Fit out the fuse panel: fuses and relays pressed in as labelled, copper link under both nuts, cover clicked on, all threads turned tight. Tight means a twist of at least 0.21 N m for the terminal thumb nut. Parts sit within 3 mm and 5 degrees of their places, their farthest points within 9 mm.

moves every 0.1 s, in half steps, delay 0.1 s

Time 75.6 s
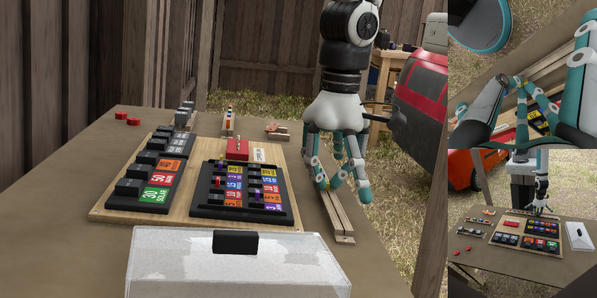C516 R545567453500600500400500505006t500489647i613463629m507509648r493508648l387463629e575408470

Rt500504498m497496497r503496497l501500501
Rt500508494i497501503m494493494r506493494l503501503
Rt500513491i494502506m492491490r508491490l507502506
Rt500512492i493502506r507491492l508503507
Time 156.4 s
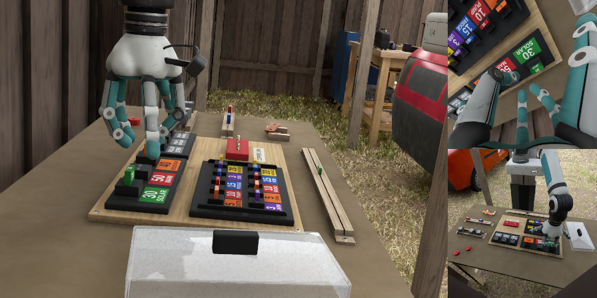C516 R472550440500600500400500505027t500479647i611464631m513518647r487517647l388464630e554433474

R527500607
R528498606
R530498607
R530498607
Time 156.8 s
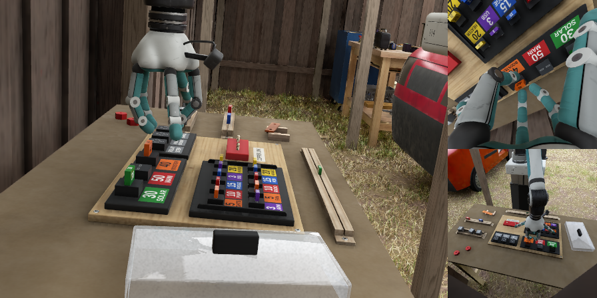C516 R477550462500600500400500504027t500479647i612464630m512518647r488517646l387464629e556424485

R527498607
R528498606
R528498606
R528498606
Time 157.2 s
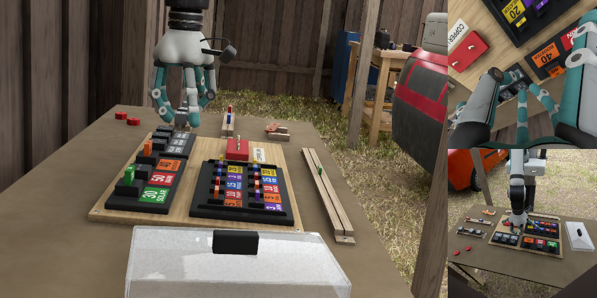C516 R483550485500600500400500504027t500479647i612464630m512518647r488517646l387464629e558417496

R528498606
R530498607
R527498607
R528498606
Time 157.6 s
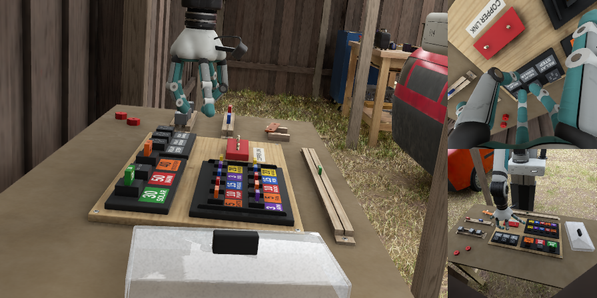C516 R489550507500600500400500504027t500479647i612464630m512518647r488517646l387464629e561414507

R528498606
R528498606500502500500
R528498606
R528498606
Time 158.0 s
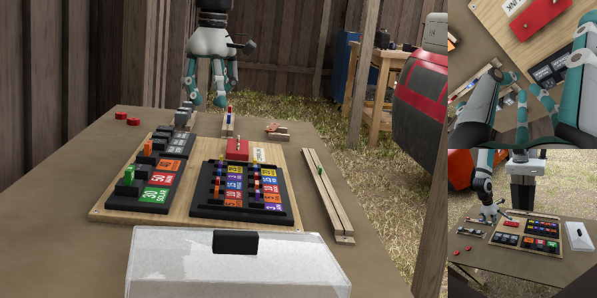C516 R494550530500600499400500505027t500479647i612464630m512518647r488517646l387464629e563413518

R528498606
R528500606
R528498606
R529498604
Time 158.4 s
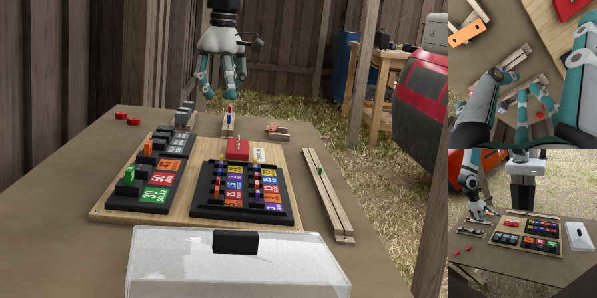C516 R500550553500600499400500505027t500479647i612464630m512518647r488517646l387464629e566413529

R529498604
R527498604
R527502602
R524516587
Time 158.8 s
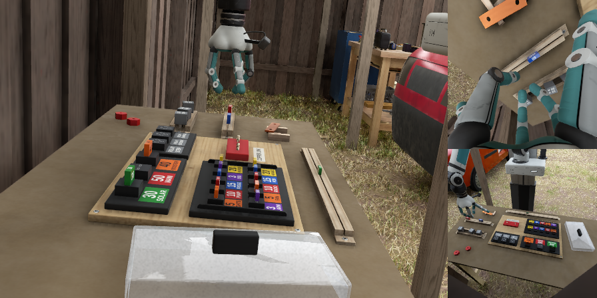C516 R506550575500600499400500505027t500479647i612464630m512518647r488517646l387464629e569416540

R519532566
R510538535
R504532513
R501518499
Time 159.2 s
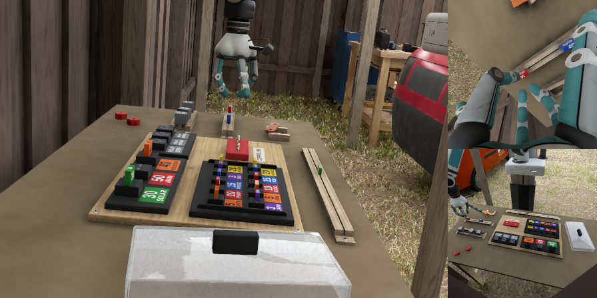C516 R508557587500600499400500505027t500479647i612464630m512518647r488517646l387464629e568423546

R503508497
hold
hold
hold
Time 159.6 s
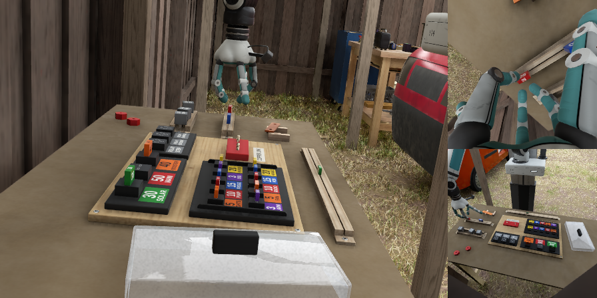C516 R509559587500600500400500505027t500479647i612464630m512518647r488517646l387464629e568423546

hold
hold
R500498494
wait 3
R500510497500504500500
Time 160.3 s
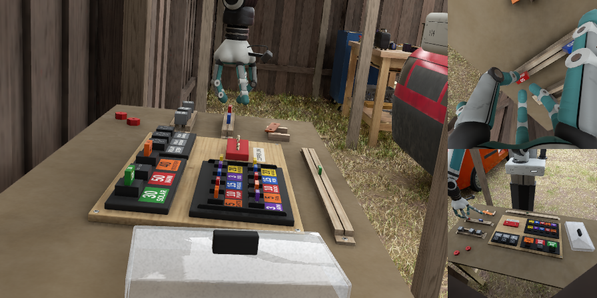C516 R508559586500600500400500505027t500479647i612464630m512518647r488517646l387464629e568423546

R499520496500506500500
R500524497
R501520499
R500512500
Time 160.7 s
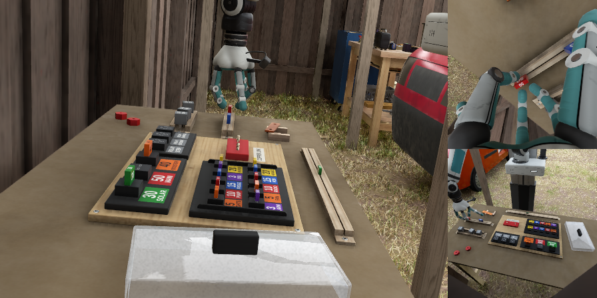C516 R508563586500600500400500508027t500479647i612464630m512518647r488517646l387464629e566426547

R501504499
hold
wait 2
R503500500
hold
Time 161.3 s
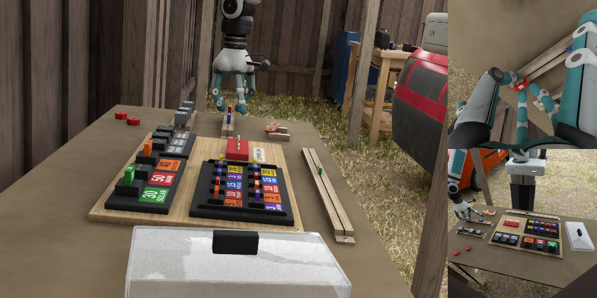C516 R508564586500600500400500508027t500479647i612464630m512518647r488517646l387464629e566427547

hold
hold
R503496500501502501500t500503500m498497500r502497500
R504496501t500505500m497496500r503496500
R504498501m497496500
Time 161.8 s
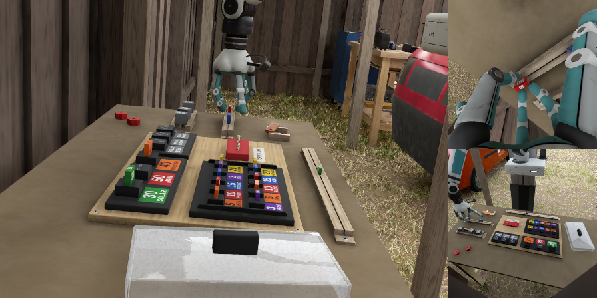C516 R508564586500600500400500509022t500481647i612464630m511516647r489516647l387464629e566427547

Rt500505500m497495500r503496500
Rt500505500m497495500r503496500
Rt500505500m497495500r503496500
Rt500505500m496495500r503495500
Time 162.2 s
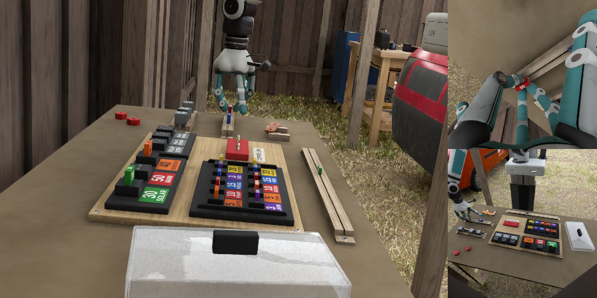C516 R508564586500600500400500509011t500487647i612464630m508511647r492511647l387464629e566427547

Rt500505500m496495500r503495500
Rt500506496m496495496r504495496
R503498500t500518487i498501501m489485487r510486488l503501502
Rt500529476i495502504m484477478r516478479l505502505
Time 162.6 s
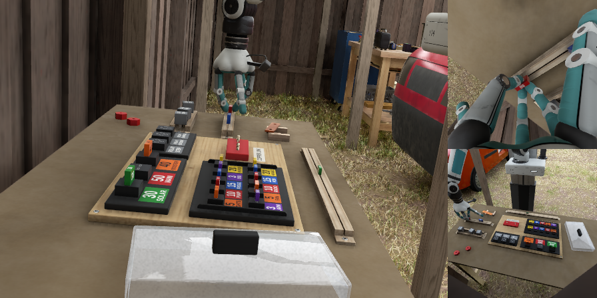C516 R508564586500600500400500509006t500489646i611464631m506509647r493509647l388464630e566427547

Rt500531474i493502506m483476477r517476478l506502505
Ri494502505l506502505
Ri496501503l506502505
Rt500529476l506502505
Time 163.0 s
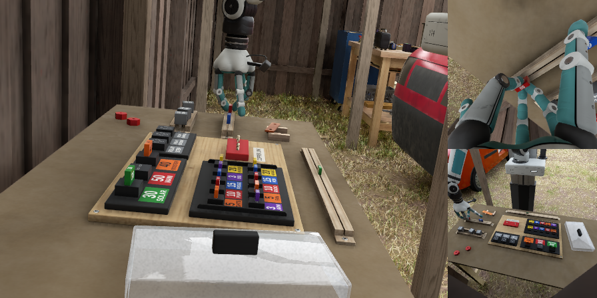C516 R508564587500600500400500509004t500491645i602467638m506509646r494509646l395466636e566427547

R501494499l506502504
R501486499
R501470499i498501501m484476478l503501502
R503454497l505501503
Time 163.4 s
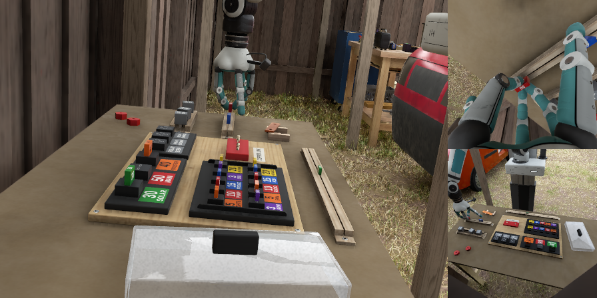C516 R508562587500600500400500509004t500490645i600467640m506509646r494509646l401468640e567425547

R501432493i498501501l506502503
R497418483i496501502l504501502
R488432452i495501503l503501502
R479460418499498499500i495501503l504501502
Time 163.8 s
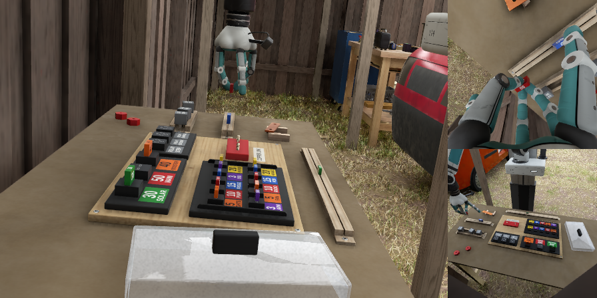C516 R507547582499600500400499509004t500490645i596469642m506509646r494509646l406469643e571415541

R473482398
R472494394i498501501l502500501
R473498393l501500500
R472498394
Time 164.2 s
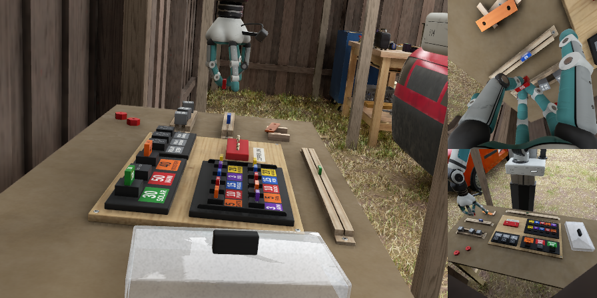C516 R501545560500600500400500508004t500490645i593470644m506509646r494509646l409470645e568412530

R472498394500498500500i499501500
R472500394i498501501l501501500
R473500396
R473498396i497501501m484475477
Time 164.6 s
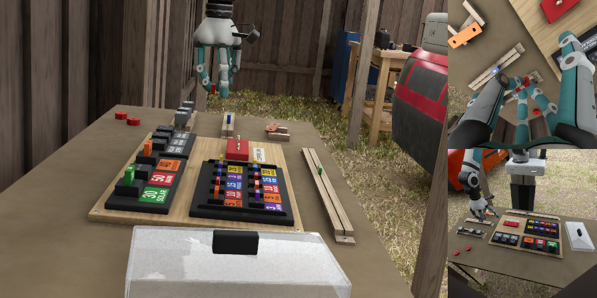C516 R495545537500600501400500507004t500490645i591471645m506509646r494509646l411471645e565411519

R473498396
R472498394
R472498394
R472498397499498501500
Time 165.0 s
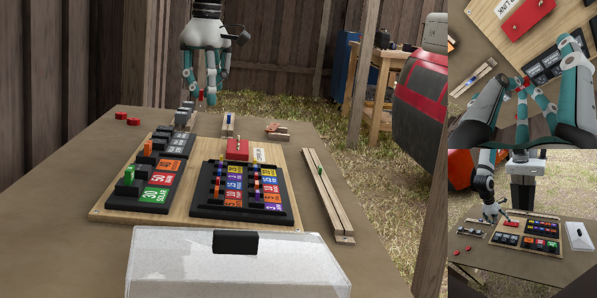C516 R488545514500600501400500507004t500490645i588472645m506508646r494509646l411471645e562412508

R472500397
R473498396
R473498396
R473498396
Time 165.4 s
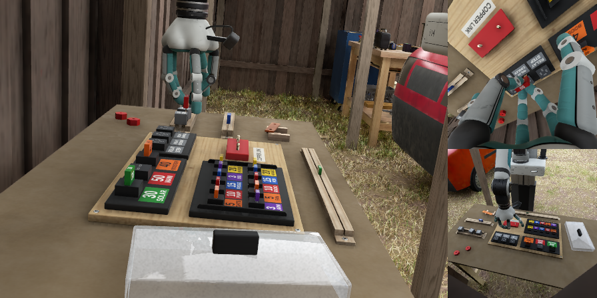C516 R482545492500600501400500506004t500490645i588472645m506508646r494509646l411471645e559416498

R472498397
R472498397
R472498397499498501500
R472498397
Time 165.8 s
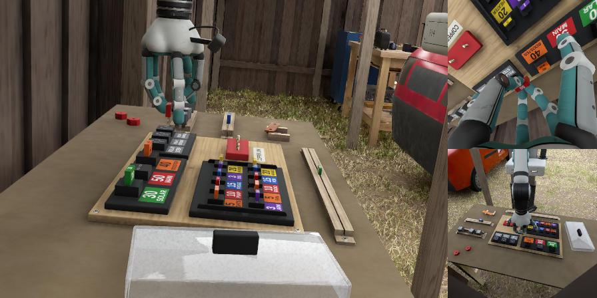C516 R475545469500600501400500506004t500490645i588472645m506508646r494509646l411471645e556423487

R473498398
R473504401
R479524418
R487542442m485475477r515476478
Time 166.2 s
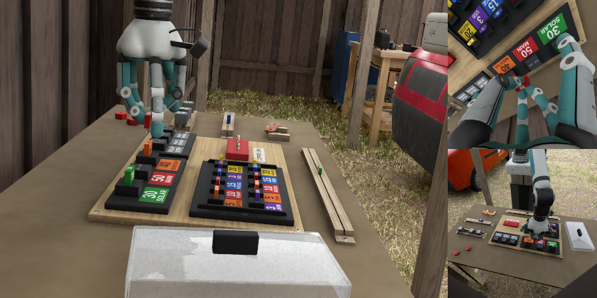C516 R470548448500600501400500506004t500490645i588472645m506508646r494509646l411471645e553433477

R494544472
R499536493
R501520504
R501508504
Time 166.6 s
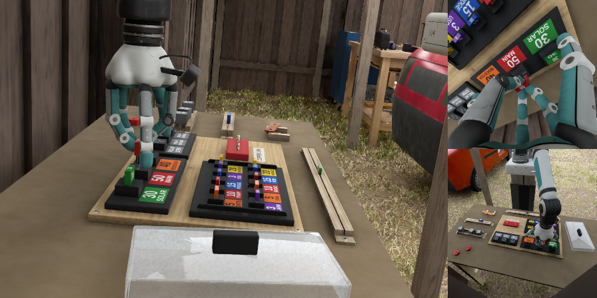C516 R469556444500600500400500506004t500490645i588472645m506508646r494509646l411471645e551440474

hold
hold
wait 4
R503498503
R503498506
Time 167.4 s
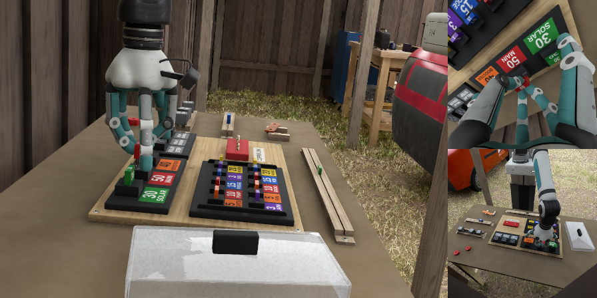C516 R469556444500600500400500505004t500490645i588472645m506508646r494509646l411471645e551440475

hold
R503496503
hold
hold
R504502501501498501500
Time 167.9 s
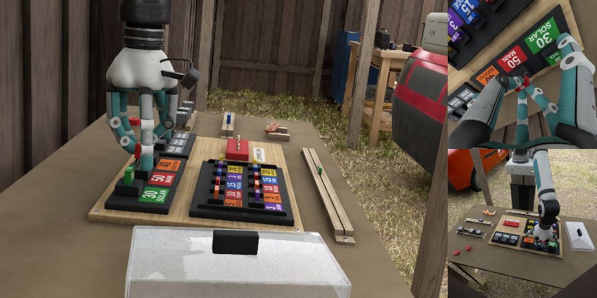C516 R469556445500600500400500506004t500490645i588472645m506508646r494509646l411471645e551440475

R504506501
R504506501
R503504503501500501500
R500502503
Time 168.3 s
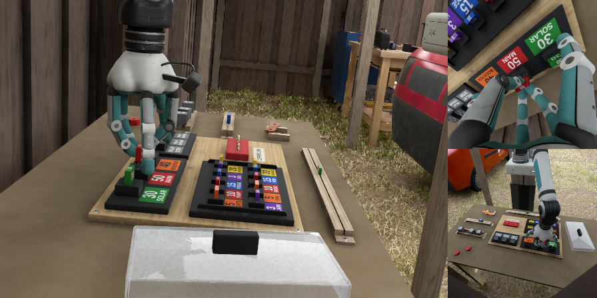C516 R469557445499600501400499505004t500490645i588472645m506508646r494509646l411471645e551440474

hold
R504500501
R509502503
R507502501
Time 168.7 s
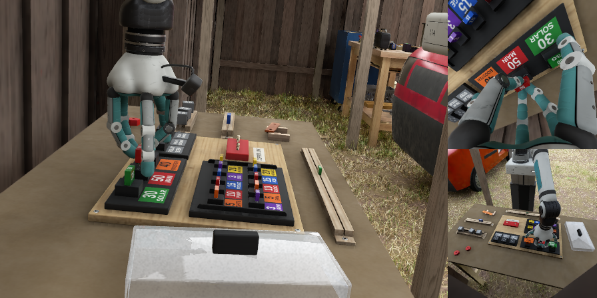C516 R469558445499600502400499505004t500490645i588472645m506508646r494509646l411471645e551440474

R503506503
R503510503
R506512503
R507514504
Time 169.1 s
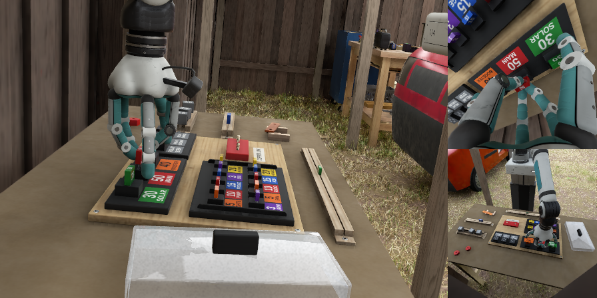C516 R469559445498600501400498505004t500490645i588472645m506508646r494508645l411471645e551441474

R507516504t500529477m486474477r515476479
R507520504
R509522506
R510526504
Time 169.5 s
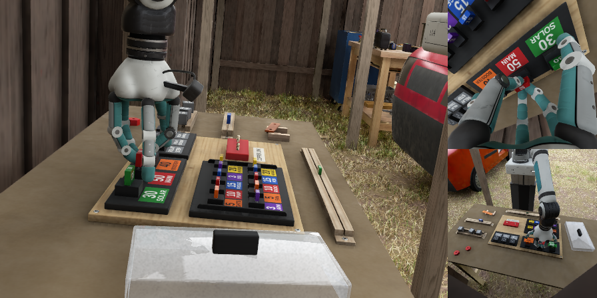C516 R469560445498600501400498505004t500490645i588472645m506508646r494508645l411471645e551442474

R511524506
R511524506t500529476m483476478r516477479
hold
hold
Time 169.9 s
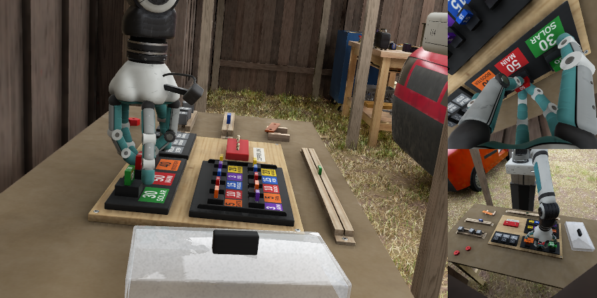C516 R469561445497600501400497505004t500491645i588472645m505509646r494509645l411471645e551442474

R504512504t500516490m491487491r509487491
R500502503t500499500m500499500r500499500
R500500503t500499500m501500500r499500500
hold
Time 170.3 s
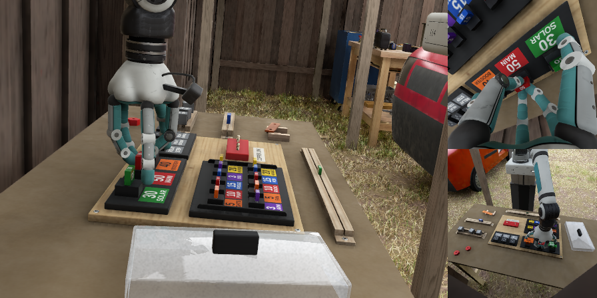C516 R469561445499600502400498505007t500489646i588472645m506509647r493509646l411471645e550443474

R503500503t500501499m500501499r500501499
R503496503t500500499i502499499m500501499r500501499l498499499
R503492503t500496499i503499499m503504499r498504499l497499499
R503486503t500490500i512496493m506507500r495507500l487496493
